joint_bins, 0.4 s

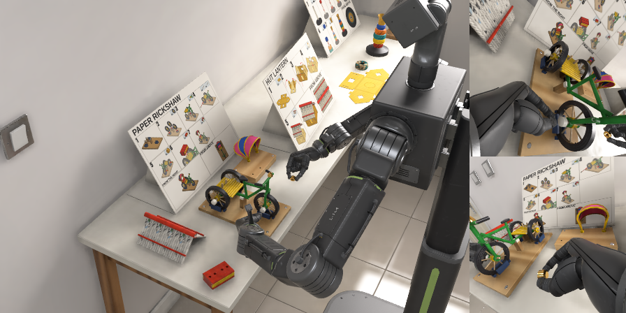R joints 15 53 -62 114 16 -12 93, 382 -57 834, -8 83 -55, 100 8 -2, 4, tips 12 28 104, 13 51 105, 6 38 54, -8 35 48, -18 35 44. L joints 7 60 -46 102 119 -25 27, 402 159 833, -13 -97 -22, -84 -1 54, 0, tips 12 -35 104, 14 -44 106, 6 -37 57, -8 -35 51, -18 -34 46. Torso joints 761. Base. Camera -133 1268 1984, 39 -70 -60, -88 -48 0

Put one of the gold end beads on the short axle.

122 73 141 113 129 94 141 0 128 128 128 128 128 128 128 128 128 128 128 128 128 128 128 128 128 128 128 128 128 128 0 128 128 128 128 128 128 128 128 128 128 128 128 128 128 128 128 128 128 128
